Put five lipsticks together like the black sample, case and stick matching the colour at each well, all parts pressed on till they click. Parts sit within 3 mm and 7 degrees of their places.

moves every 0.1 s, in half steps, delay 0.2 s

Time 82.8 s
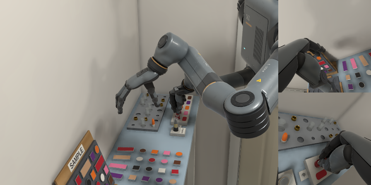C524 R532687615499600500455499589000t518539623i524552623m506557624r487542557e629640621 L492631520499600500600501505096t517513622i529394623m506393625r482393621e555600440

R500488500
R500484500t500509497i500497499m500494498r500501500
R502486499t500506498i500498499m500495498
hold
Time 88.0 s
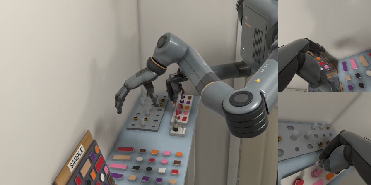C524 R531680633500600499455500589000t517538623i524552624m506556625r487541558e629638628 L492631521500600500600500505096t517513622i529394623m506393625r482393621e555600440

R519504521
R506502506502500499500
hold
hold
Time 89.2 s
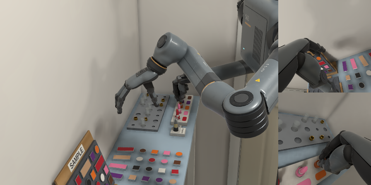C524 R537686641500600500455499589000t517538623i524552624m506556624r487542557e638632630 L492631521500600500600500505096t517513622i529394623m506393625r482393621e555600440

hold
hold
R501508502e500498504
R500494500e501498506
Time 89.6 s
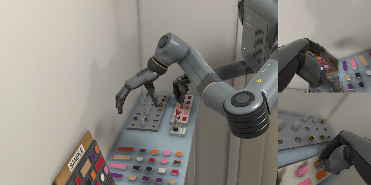C524 R537687641499600501455499589000t517538623i524551623m506556624r487542557e638632629 L492631520499600500600501505096t517513622i529394623m506393625r482393621e555600440

R500488500e502498503
R500484500e501498502
R502486499
hold
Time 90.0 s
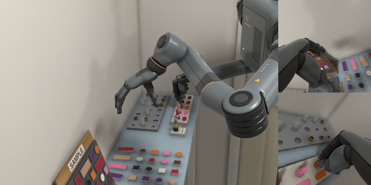C524 R537685641500600500455500589000t517538623i524552624m506556625r487542557e638631630 L492631521500600500600500505096t517513622i529394623m506393625r482393621e555600440

hold
hold
R498508501
R500514500t501508498m500495498
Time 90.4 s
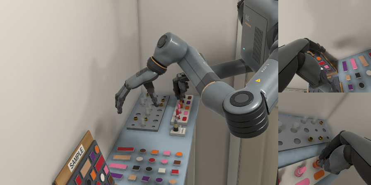C524 R538684641500600500455500589000t517538623i524552624m506556625r487542557e639631630 L492631521500600500600500505096t517513622i529394623m506393625r482393621e555600440

R499514498t500503499i500499499m500498499
R499510498t500499500i500501500m500501500
Rt500499500i500501500
Rt500498500i500502500m500502500
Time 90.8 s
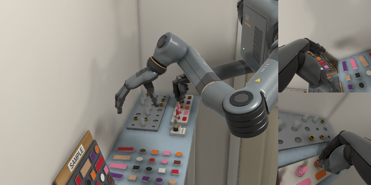C524 R537686641500600500455500589000t517538623i524552624m506556625r487542557e638632630 L492631521500600500600500505096t517513622i529394623m506393625r482393621e555600440

Rt500498500i500503500m500503500
Rt500494500i501508500m500507500r500499502
Rt500490500i501513501m500510500r500499505
R501492502t500493501m500507500r500498506
R501468502m500503500r500499506
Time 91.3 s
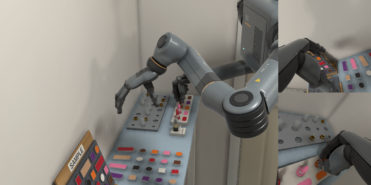C524 R537687641500600500455500589008t517534623i524557624m506561625r487542557e638632630 L492631521500600500600500505096t517513622i529394623m506393625r482393621e555600440

R497450502r500500505
R478462510
R453486523i500499500m500499500r500500502e456518519
R427508538e432526526
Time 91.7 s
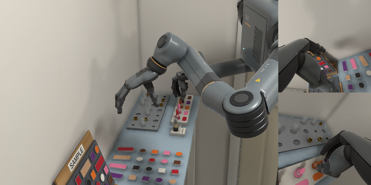C524 R537683641500600500455500589024t517527624i525567625m506568625r487540564e638631630 L492631521500600500600500505096t517513622i529394623m506393625r482393621e555600440

R414522546e417528525
R427526541e430522518
R447522529e451512511
R475512513
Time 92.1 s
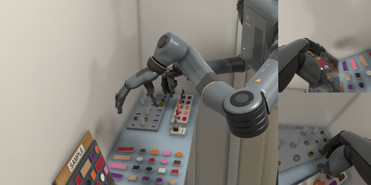C524 R523682648500600500455500589023t517527624i525566625m506567625r487540566e625636634 L492631521499600500600501505096t517513622i529394623m506393625r482393621e555600440

hold
R502500499
hold
R500504500
